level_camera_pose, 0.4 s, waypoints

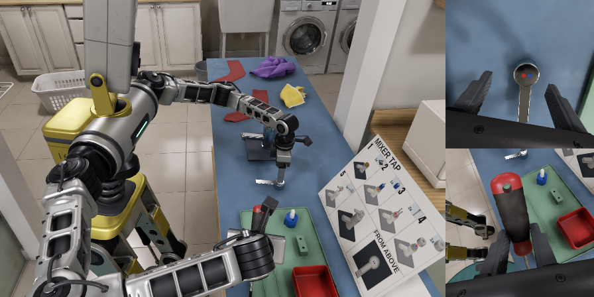R 75 608 453, 14 71 69, 98 -1 -18, 29. L 211 816 904, 0 100 0, -11 0 -99, 72. Base. Camera 882, 0 62 79, 100 0 0
R519652363514571569598499482029 L553704476500600500489500401072 B500500500

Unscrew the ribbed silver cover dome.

R519652363514571569598499482000 L552690491500600500419500441072
